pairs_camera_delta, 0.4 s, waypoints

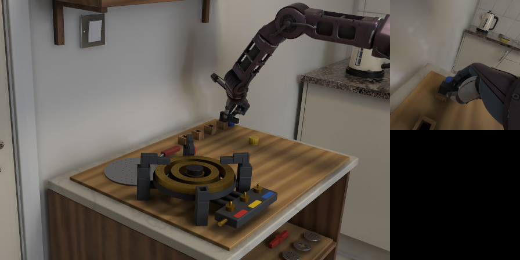R 113 -51 1763, -38 75 55, 62 -24 75, 10, tips 13 27 105, 20 50 106, 6 50 106, -8 33 55, -17 32 50. Base. Camera 613, 5 -94 -34

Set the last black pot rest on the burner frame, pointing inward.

position x=+1 y=-9 z=-4 grip=-10 thumb thumb_x=+2 thumb_y=+24 thumb_z=-9 index index_x=-2 index_y=-10 index_z=-4 middle middle_x=-1 middle_y=-12 middle_z=-5 ring ring_x=+0 ring_y=+0 ring_z=-4 little little_x=+0 little_y=+0 little_z=-2 | base forward=+0 left=+0 turn_left=+0.0
